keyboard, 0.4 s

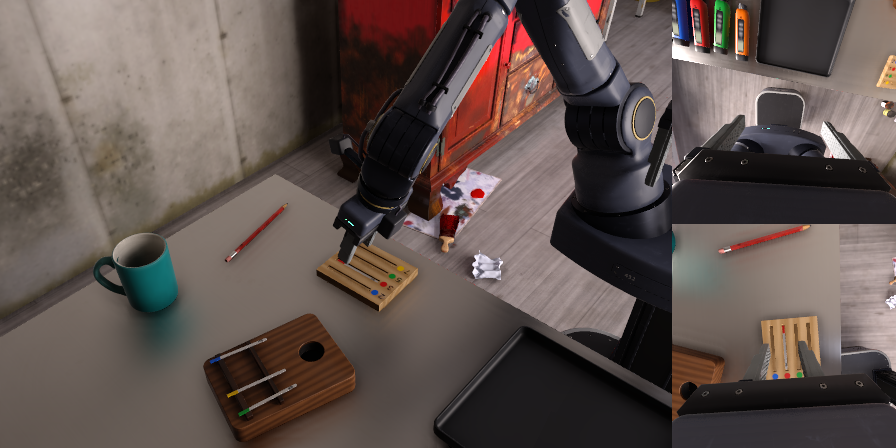R 6 625 702, -26 94 22, 65 1 76, 40. L 387 411 532, 0 100 0, -79 0 61, 110. Camera 689, -3 64 77, 100 4 0

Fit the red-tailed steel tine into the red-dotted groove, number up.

R> r58
